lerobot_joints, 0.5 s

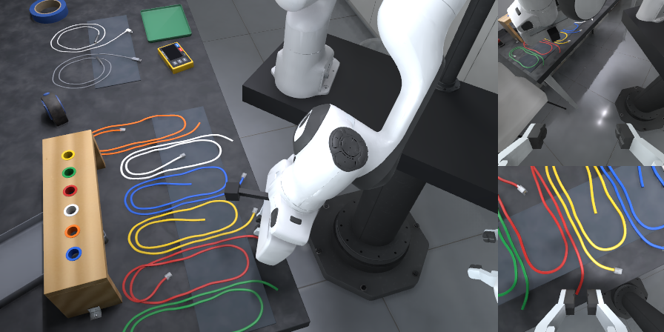R joints -94 -46 120 126 23 35 80, 583 -181 845, 18 -40 -90, -92 -40 0, 14. L joints 15 0 -7 147 76 55 27, 479 186 934, 4 -81 -59, -98 9 -19, 80. Camera 959 20 1579, -52 -32 -79, -53 85 1
{"right_j1.pos": -94.2, "right_j2.pos": -45.8, "right_j3.pos": 120.1, "right_j4.pos": 125.7, "right_j5.pos": 22.8, "right_j6.pos": 34.5, "right_j7.pos": 80.5, "right_grip.pos": 17, "left_j1.pos": 14.9, "left_j2.pos": 0.1, "left_j3.pos": -7.1, "left_j4.pos": 147.3, "left_j5.pos": 76.5, "left_j6.pos": 55.0, "left_j7.pos": 26.6, "left_grip.pos": 100}

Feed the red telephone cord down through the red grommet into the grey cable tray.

{"right_j1.pos": -98.4, "right_j2.pos": -49.8, "right_j3.pos": 126.5, "right_j4.pos": 124.6, "right_j5.pos": 26.2, "right_j6.pos": 29.4, "right_j7.pos": 78.9, "right_grip.pos": 17, "left_j1.pos": 14.9, "left_j2.pos": 0.1, "left_j3.pos": -7.1, "left_j4.pos": 147.4, "left_j5.pos": 76.5, "left_j6.pos": 54.9, "left_j7.pos": 26.6, "left_grip.pos": 100}
